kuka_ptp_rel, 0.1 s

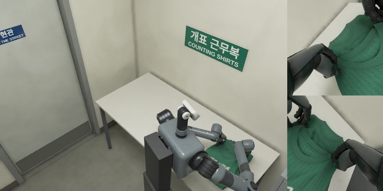R joints 41 42 -57 99 47 -72 38, 558 -105 93, -30 -11 -95, 88 35 -32, 0, tips 18 44 121, 25 59 125, 6 58 124, -13 53 121. L joints 21 28 -46 103 13 -83 58, 523 91 66, -21 -1 -98, -97 -8 21, 21, tips 17 -28 124, 25 -66 125, 6 -65 125, -14 -65 121. Torso joints 743. Base. Camera -532 -728 1668, 33 68 -65, 89 -46 -4

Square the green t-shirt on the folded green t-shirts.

L: PTP_REL {A1 -0.01, A2 0.04, A3 -0.26, A4 -0.05, A5 -0.71, A6 0.24, A7 0.20}
L: GRIP(29.3)
L: SET_index({index_x 0.1, index_y -1.0, index_z 0.2})
L: SET_middle({middle_x 0.0, middle_y -1.0, middle_z 0.2})
